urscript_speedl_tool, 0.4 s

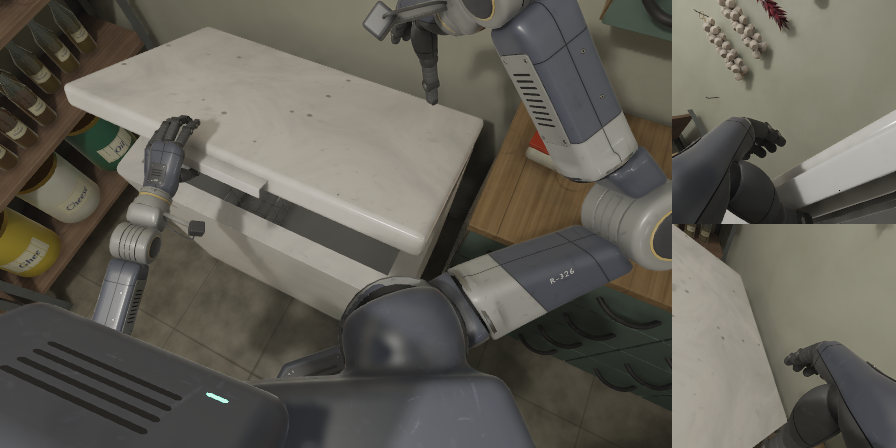R 71 450 427, 0 100 0, -31 0 95, 96, tips 15 -12 123, 21 106 124, 4 106 125, -13 107 122, -28 104 102. L -354 707 485, 17 61 78, -13 79 -60, 82, tips 16 0 125, 21 -97 125, 4 -98 125, -12 -98 122, -28 -98 106. Camera 1774, -8 92 39, 100 9 0

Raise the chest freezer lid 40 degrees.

speedl(in_tool([0.000, 0.000, 0.000, 0.00, 0.00, 0.00]), a=5) # right
rq_move(0) # right
set_thumb([0.000, 0.000, 0.000]) # right
set_index([0.000, 0.000, 0.000]) # right
set_middle([0.000, 0.000, 0.000]) # right
set_ring([0.000, 0.000, 0.000]) # right
set_little([0.000, 0.000, 0.000]) # right
speedl(in_tool([0.027, -0.185, -0.018, -0.21, 0.00, 0.01]), a=5) # left
rq_move(72) # left
set_thumb([-0.003, 0.009, -0.002]) # left
set_index([0.000, 0.000, 0.000]) # left
set_middle([0.000, 0.000, 0.000]) # left
set_ring([0.000, 0.000, 0.000]) # left
set_little([0.000, 0.000, 0.000]) # left
